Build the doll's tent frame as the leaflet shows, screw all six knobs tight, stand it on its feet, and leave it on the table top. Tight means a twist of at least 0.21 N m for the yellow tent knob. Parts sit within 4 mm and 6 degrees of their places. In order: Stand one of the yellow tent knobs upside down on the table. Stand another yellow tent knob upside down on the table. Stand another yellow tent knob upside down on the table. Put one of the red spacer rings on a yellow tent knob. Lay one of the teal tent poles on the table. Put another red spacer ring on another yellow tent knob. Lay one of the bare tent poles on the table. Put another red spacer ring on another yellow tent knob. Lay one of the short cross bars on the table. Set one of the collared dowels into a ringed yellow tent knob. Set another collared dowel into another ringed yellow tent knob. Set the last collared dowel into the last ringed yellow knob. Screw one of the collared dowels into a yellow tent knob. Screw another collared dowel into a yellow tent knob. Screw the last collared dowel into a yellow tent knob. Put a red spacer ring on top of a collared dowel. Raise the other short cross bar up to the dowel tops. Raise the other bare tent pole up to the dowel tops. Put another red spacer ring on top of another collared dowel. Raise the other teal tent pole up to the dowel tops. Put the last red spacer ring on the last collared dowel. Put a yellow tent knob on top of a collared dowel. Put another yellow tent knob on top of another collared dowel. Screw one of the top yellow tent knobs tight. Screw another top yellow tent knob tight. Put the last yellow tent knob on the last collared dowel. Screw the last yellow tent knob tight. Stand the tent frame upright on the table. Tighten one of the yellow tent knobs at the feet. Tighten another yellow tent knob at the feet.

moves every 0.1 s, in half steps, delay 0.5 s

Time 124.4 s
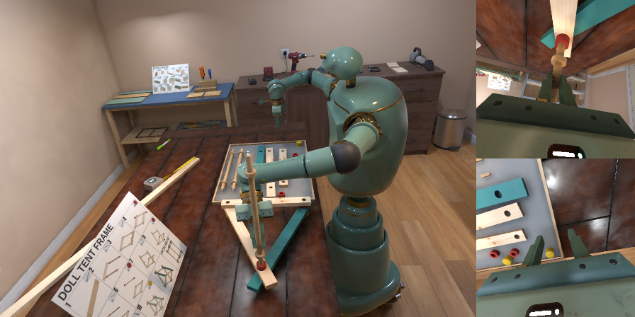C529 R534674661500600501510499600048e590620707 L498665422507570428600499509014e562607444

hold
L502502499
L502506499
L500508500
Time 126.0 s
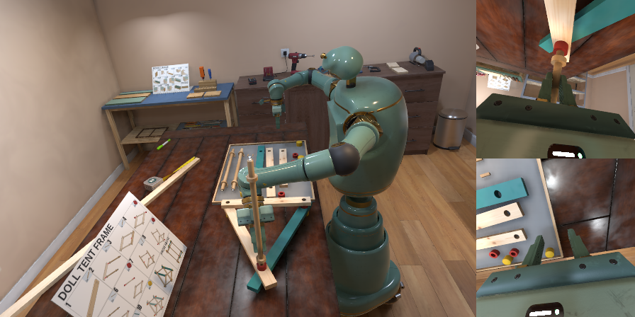C529 R535674661500600500510500600048e590620707 L499669422507569428600500509014e561608444

hold
L502498499
L500496500
Le501508498
L499496502
L501502504
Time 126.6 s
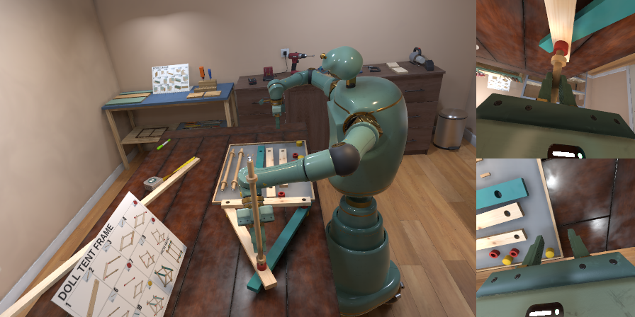C529 R534674661500600501510499600048e590620707 L498669422507569428600499509014e561608444

L501504502
L500504500
L500502500
hold
hold
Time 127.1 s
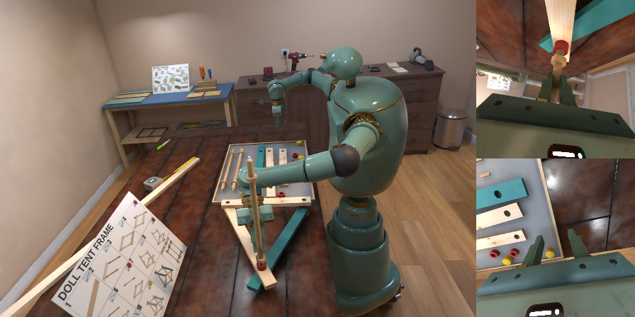C529 R534674661500600501510499600048e590620707 L498669422507569428600499509014e561609444

hold
L502498499
L502494499
L499494498
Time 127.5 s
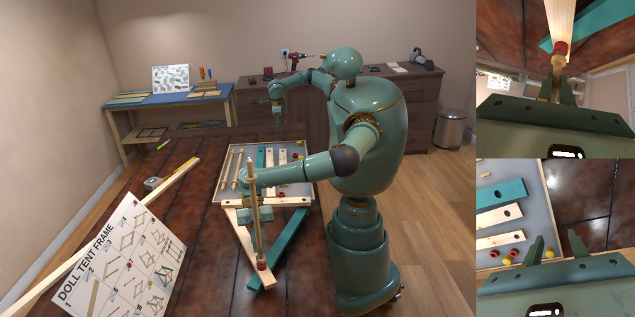C529 R534674661500600501510499600048e590620707 L498670422507569428600499509014e561610444

L498496499
L498502499
L500506500
hold
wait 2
